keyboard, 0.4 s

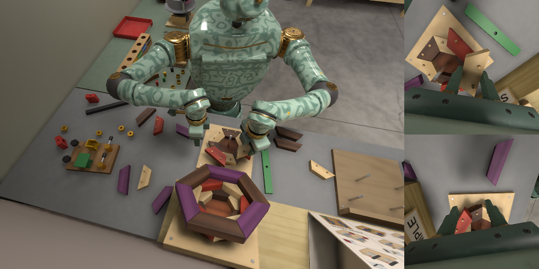R -21 653 370, 1 100 0, 4 0 100, 55. L 167 640 314, 0 100 1, 33 1 -94, 36. Base. Camera 790, -1 87 50, 100 1 0

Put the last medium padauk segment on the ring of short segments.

R> a62 f6 w43 q28 L> a33 f22 s12 e3 x36
